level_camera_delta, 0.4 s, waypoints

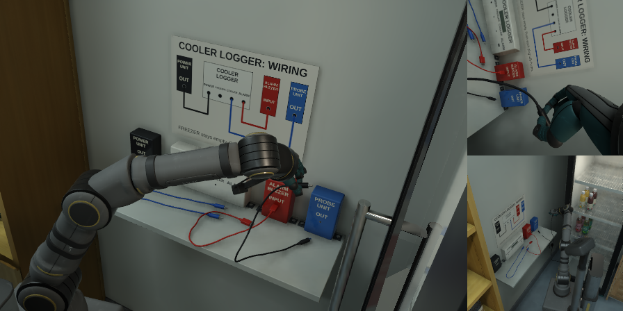R 176 474 697, 56 82 9, 15 -21 97, 2, tips 15 28 90, 15 47 92, 6 38 53. Base. Camera 746, 4 51 86, 100 -7 0

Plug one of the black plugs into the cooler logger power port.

R397479556496471505498t501505498i501495497m500500500 B500500500
